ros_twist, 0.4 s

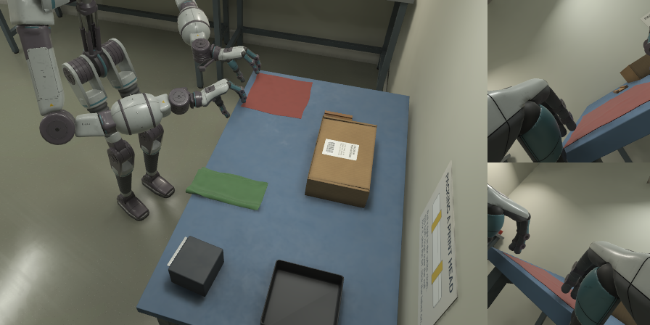R 554 214 871, 47 61 -64, 39 51 77, 74, tips 11 -26 145, 30 68 155, 6 68 155. L 486 404 876, 68 34 -65, -58 -30 -76, 74, tips 10 26 145, 30 -68 154, 6 -68 154. Base. Camera 1405 -814 1939, -43 53 -74, 78 62 0

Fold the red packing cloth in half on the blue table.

right_twist: {linear: {x: 0.022, y: 0.008, z: -0.022}, angular: {x: 0.00, y: 0.00, z: 0.00}}
right_gripper: {position: 0.074}
right_thumb: {thumb_x: 0.000, thumb_y: -0.004, thumb_z: -0.003}
right_index: {index_x: 0.000, index_y: 0.000, index_z: 0.000}
right_middle: {middle_x: 0.000, middle_y: 0.000, middle_z: 0.000}
left_twist: {linear: {x: 0.015, y: 0.004, z: -0.024}, angular: {x: 0.00, y: 0.00, z: 0.00}}
left_gripper: {position: 0.074}
left_thumb: {thumb_x: 0.000, thumb_y: 0.000, thumb_z: 0.000}
left_index: {index_x: 0.000, index_y: 0.000, index_z: 0.000}
left_middle: {middle_x: 0.000, middle_y: 0.000, middle_z: 0.000}
cmd_vel: {linear: {x: 0.000, y: 0.000}, angular: {z: 0.000}}
